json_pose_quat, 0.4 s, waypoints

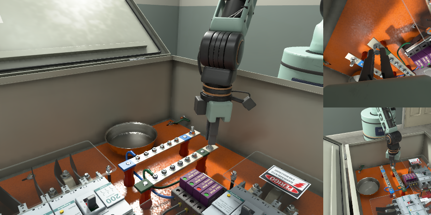R 637 -60 706, 0 0 -100, 58 82 0, 12. Camera 1042 218 1005, -61 -69 -39, -76 65 2
{"arm": {"position": [0.637, -0.060, 0.706], "rotation": [0.002, 0.302, 0.953, 0.000], "gripper": 0.012}}

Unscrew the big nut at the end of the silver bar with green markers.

{"arm": {"position": [0.637, -0.059, 0.706], "rotation": [0.001, 0.299, 0.954, 0.001], "gripper": 0.027}}
